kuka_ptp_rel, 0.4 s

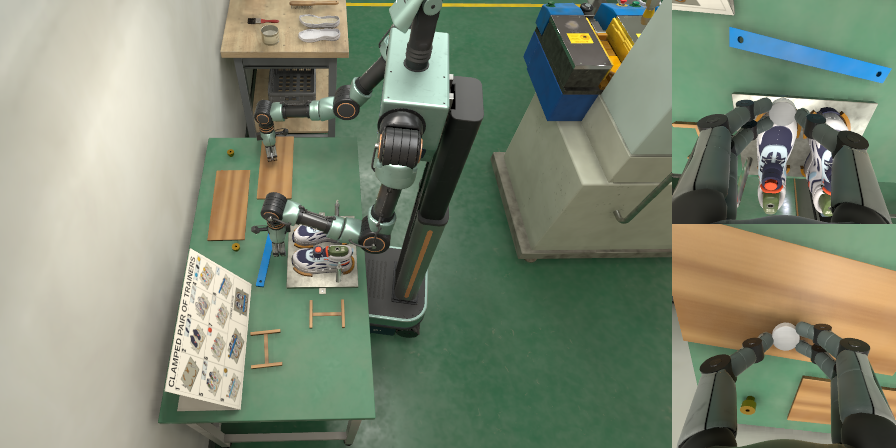R joints 29 -6 53 -5 -82 -111, 561 -185 904, 0 0 -100, -41 91 0, 23, tips 0 -20 145, 12 21 147, -12 20 147. L joints 0 12 106 12 -105 104, 415 291 986, 1 0 -100, 18 -98 0, 23, tips 0 20 145, 12 -21 146, -12 -19 146. Torso joints 928. Base. Camera 146 1032 2323, 6 -54 -84, -99 -14 2

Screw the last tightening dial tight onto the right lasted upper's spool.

R: PTP_REL {A1 0.09, A2 -0.05, A3 -0.26, A4 -0.03, A5 0.12, A6 0.05}
R: GRIP(8.8)
L: PTP_REL {A1 -14.98, A2 5.38, A3 20.31, A4 5.20, A5 -3.75, A6 43.19}
L: GRIP(8.3)
